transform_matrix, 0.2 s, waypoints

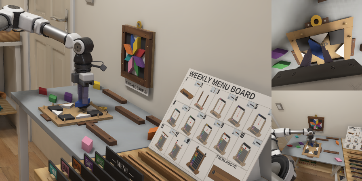R 658 76 52, 0 1 -100, 21 -98 -1, 33. Base. Camera 294 -1666 598, 31 91 -27, 95 -31 4
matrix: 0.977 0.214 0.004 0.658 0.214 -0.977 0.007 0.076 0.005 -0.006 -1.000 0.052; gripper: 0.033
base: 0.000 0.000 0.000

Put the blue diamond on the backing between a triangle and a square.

matrix: 0.977 0.215 0.004 0.659 0.215 -0.977 0.006 0.076 0.005 -0.005 -1.000 0.050; gripper: 0.027
